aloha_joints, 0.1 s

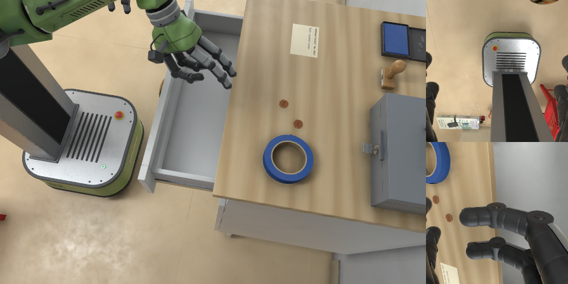R joints -23 -11 68 54 119 113 -12, 579 -94 119, 42 -26 -87, -89 5 -45, 36, tips 18 -74 147, 18 -22 118, -18 -22 118, -18 -74 147. L joints -15 -51 95 73 106 163 -148, 371 118 150, 0 0 -100, 0 -100 0, 126, tips 18 74 147, 18 -74 147, -18 -74 147, -18 74 147. Torso joints 800. Camera 665 -472 719, -5 37 -93, 99 17 2
[-0.269, -0.887, 1.662, 1.283, 1.859, 2.847, -2.585, 1.00, 0.018, 0.074, 0.147, 0.018, -0.074, 0.147, -0.018, -0.074, 0.147, -0.018, 0.074, 0.147, -0.404, -0.194, 1.182, 0.943, 2.083, 1.967, -0.215, 0.29, 0.018, -0.074, 0.147, 0.018, -0.022, 0.118, -0.018, -0.022, 0.118, -0.018, -0.074, 0.147, 0.800]

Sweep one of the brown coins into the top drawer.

[-0.268, -0.887, 1.662, 1.281, 1.859, 2.847, -2.586, 1.00, 0.018, 0.074, 0.147, 0.018, -0.074, 0.147, -0.018, -0.074, 0.147, -0.018, 0.074, 0.147, -0.419, -0.106, 1.098, 0.875, 2.101, 1.809, -0.314, 0.28, 0.018, -0.074, 0.147, 0.018, -0.023, 0.114, -0.018, -0.023, 0.114, -0.018, -0.074, 0.147, 0.800]
